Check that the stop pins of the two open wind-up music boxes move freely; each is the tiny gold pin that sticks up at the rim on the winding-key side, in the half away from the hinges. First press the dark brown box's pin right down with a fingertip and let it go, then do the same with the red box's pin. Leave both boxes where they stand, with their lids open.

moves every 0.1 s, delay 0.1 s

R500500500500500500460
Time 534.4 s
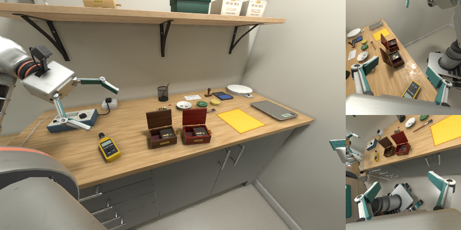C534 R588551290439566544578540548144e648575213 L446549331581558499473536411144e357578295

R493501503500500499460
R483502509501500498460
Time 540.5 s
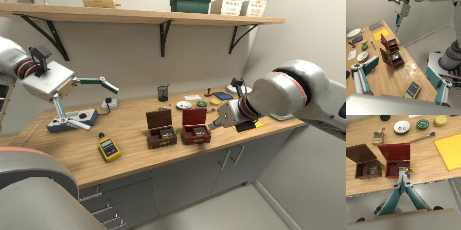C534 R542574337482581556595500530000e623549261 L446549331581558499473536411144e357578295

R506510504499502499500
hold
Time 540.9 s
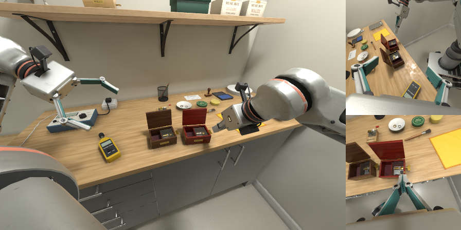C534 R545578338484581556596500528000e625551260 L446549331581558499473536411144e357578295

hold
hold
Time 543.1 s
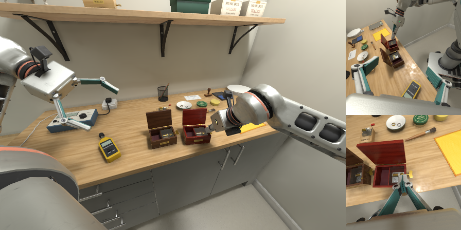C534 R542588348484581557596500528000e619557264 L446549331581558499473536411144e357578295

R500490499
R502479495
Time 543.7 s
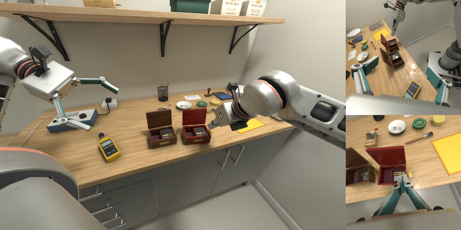C534 R544577344484581556596500528000e622550262 L446549331581558499473536411144e357578295

R508473472
R506483480
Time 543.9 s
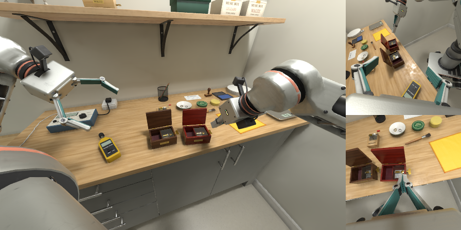C534 R545572339484581557596500528000e624547261 L446549331581558499473536411144e357578295

R504492489
hold
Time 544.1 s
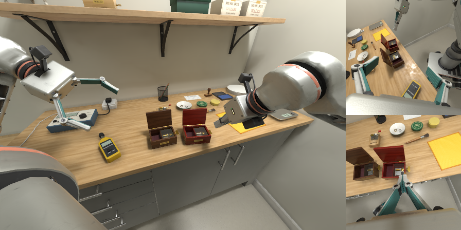C534 R546571337484581557596500528000e625546260 L446549331581558499473536411144e357578295

hold
hold
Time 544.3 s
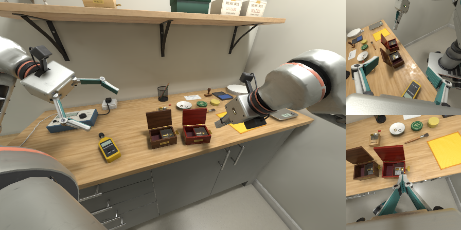C534 R546570336484581556596500528000e625545259 L446549331581558499473536411144e357578295

R503487488500500500540
R506475476500500500540
R510463466500500500540
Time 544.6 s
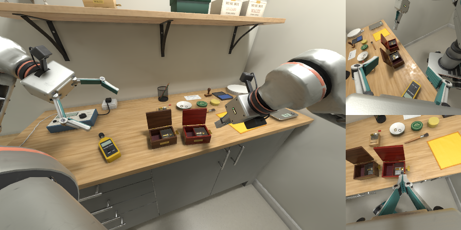C534 R546570336484581556596500528000e625545259 L446549331581558499473536411144e357578295

R511462462500500500540
R510467468500500500540e511482486
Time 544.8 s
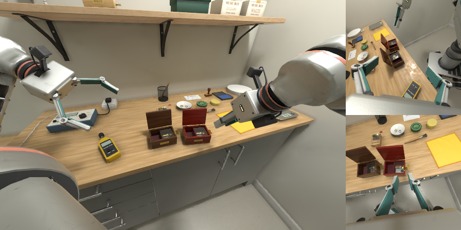C534 R548564330484581557596500528039e628541257 L446549331581558499473536411144e357578295

R508475475499500500540
R505485485499500500540
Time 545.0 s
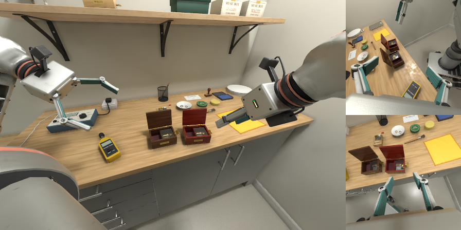C534 R549558325484581557596500528076e630538254 L446549331581558499473536411144e357578295

R502492492499500500540
R500497497500500500535
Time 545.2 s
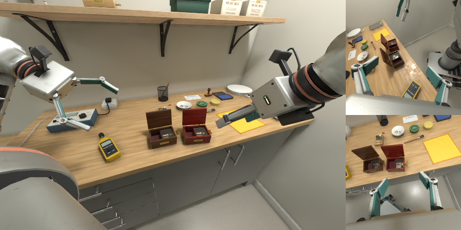C534 R550554321484581557596500528109e631536252 L446549331581558499473536411144e357578295

hold
R500500500
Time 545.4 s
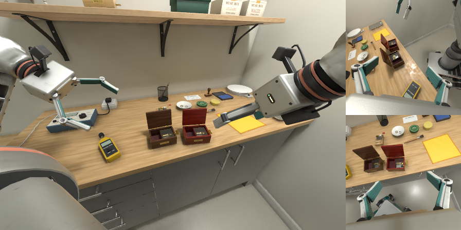C534 R550554320484581556596500528143e631535252 L446549331581558499473536411144e357578295

hold
hold
